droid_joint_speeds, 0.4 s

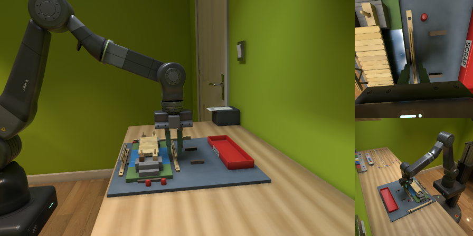R joints -5 36 77 0 67 -85, 590 -22 893, 0 0 -100, 100 0 0, 21. Torso joints 348. Base. Camera 529 -765 1148, 10 97 -21, 99 -11 -4

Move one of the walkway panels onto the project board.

[-0.01, -0.06, -0.06, 0.00, 0.12, 0.01, 0.45, 0.000, 0.000, 0.000, 0.000]
